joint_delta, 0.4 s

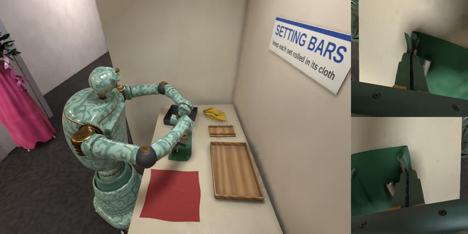R joints 103 22 -93 83 152 -120 14, 481 -87 41, -40 2 -91, -91 2 41, 2. L joints 103 19 -94 82 -109 120 112, 480 78 39, -41 0 -91, 91 0 -41, 2. Torso joints 226. Base. Camera 577 -816 786, -7 82 -57, 100 5 -5

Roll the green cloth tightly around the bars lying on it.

R496469488414554458473501 L502470476416522534426501 B500500500
